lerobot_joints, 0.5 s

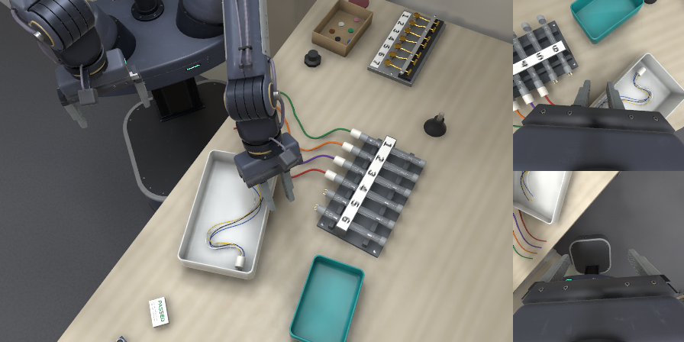R joints -14 19 12 94 -22 78 32, 427 -127 214, 0 0 -100, 0 -100 0, 110. L joints -22 49 -13 73 -26 41 34, 660 111 96, 43 4 -90, 12 -99 1, 30. Torso joints 445. Camera 1018 -17 899, -47 12 -87, 35 94 -6
{"right_j1.pos": -13.6, "right_j2.pos": 18.7, "right_j3.pos": 11.7, "right_j4.pos": 93.8, "right_j5.pos": -22.4, "right_j6.pos": 77.7, "right_j7.pos": 31.7, "right_grip.pos": 100, "left_j1.pos": -22.0, "left_j2.pos": 49.0, "left_j3.pos": -13.3, "left_j4.pos": 73.0, "left_j5.pos": -25.9, "left_j6.pos": 41.2, "left_j7.pos": 34.3, "left_grip.pos": 27, "t1.pos": 444.8}

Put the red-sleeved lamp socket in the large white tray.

{"right_j1.pos": -13.6, "right_j2.pos": 18.7, "right_j3.pos": 11.7, "right_j4.pos": 93.8, "right_j5.pos": -22.4, "right_j6.pos": 77.7, "right_j7.pos": 31.7, "right_grip.pos": 100, "left_j1.pos": -23.9, "left_j2.pos": 43.7, "left_j3.pos": -23.5, "left_j4.pos": 83.2, "left_j5.pos": -28.6, "left_j6.pos": 40.0, "left_j7.pos": 53.9, "left_grip.pos": 27, "t1.pos": 444.8}
